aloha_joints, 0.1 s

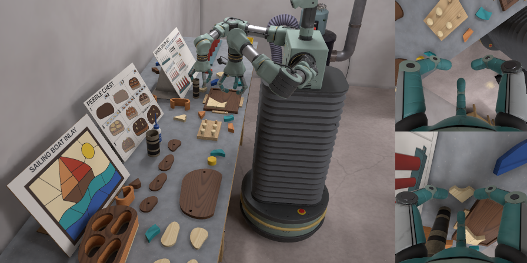R joints 95 19 -97 85 -117 102 46, 540 -64 40, 0 0 -100, -98 21 0, 52, tips 0 -35 136, 29 17 135, -30 17 136. L joints 130 69 -101 117 -115 135 -101, 359 360 224, 1 0 -100, -20 -98 0, 40, tips 0 28 132, 24 -14 133, -24 -14 133. Torso joints 327. Base. Camera 347 1820 981, 10 -83 -55, -99 -11 0
[2.275, 1.199, -1.762, 2.049, -2.013, 2.359, -1.768, 0.28, 0.000, 0.028, 0.132, 0.024, -0.014, 0.133, -0.024, -0.014, 0.133, 1.660, 0.331, -1.690, 1.490, -2.040, 1.788, 0.802, 0.37, 0.000, -0.035, 0.136, 0.029, 0.017, 0.135, -0.030, 0.017, 0.136, 0.327, 0.000, 0.000, 0.000]

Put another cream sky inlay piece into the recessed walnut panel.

[2.275, 1.198, -1.763, 2.046, -2.013, 2.360, -1.770, 0.28, 0.000, 0.028, 0.132, 0.024, -0.014, 0.133, -0.025, -0.014, 0.133, 1.639, 0.328, -1.694, 1.488, -2.051, 1.771, 0.812, 0.37, 0.000, -0.034, 0.135, 0.030, 0.017, 0.136, -0.030, 0.017, 0.136, 0.327, 0.000, 0.000, 0.000]
